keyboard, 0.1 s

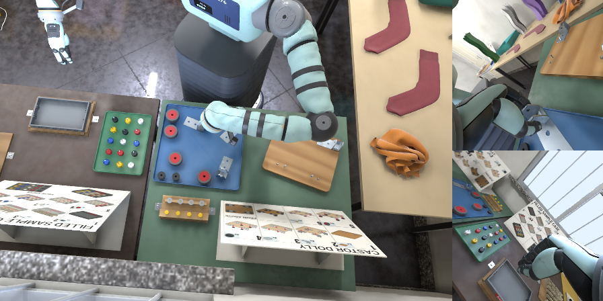R -436 847 576, 1 98 -18, 6 -18 -98, 0, tips 12 34 104, 18 42 105, 4 41 105. L 98 980 434, 0 100 0, -71 -1 -71, 23, tips 13 -20 105, 17 -56 105, 3 -56 105. Base. Camera 1065, 6 94 32, 100 -6 0

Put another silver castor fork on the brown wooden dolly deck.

L> d8 r3 w2 q6 x15
